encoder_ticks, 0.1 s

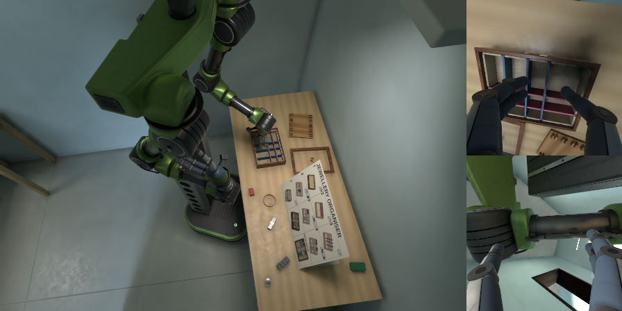R joints 7 -43 129 0 104 0, 66 -219 1421, -76 9 64, -63 8 -77, 126, tips 0 -75 146, 12 74 147, -12 74 147. L joints -13 -30 104 -25 -97 -48, 212 223 878, 3 -10 -99, -46 88 -11, 52, tips 0 35 145, 12 -33 147, -12 -34 147. Torso joints 841. Base. Camera 355 -552 2184, -18 43 -88, 95 30 -4
2124,1562,3519,2050,3228,2044,126,0,-75,146,12,74,147,-12,74,147,1895,1703,3229,1767,944,1507,52,0,35,145,12,-33,147,-12,-34,147,841,0,0,2048

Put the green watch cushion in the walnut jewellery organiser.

2124,1562,3519,2050,3228,2043,126,0,-75,146,12,74,147,-12,74,147,1771,1679,3251,1816,866,1652,52,0,35,145,12,-34,147,-12,-34,147,841,0,0,2048
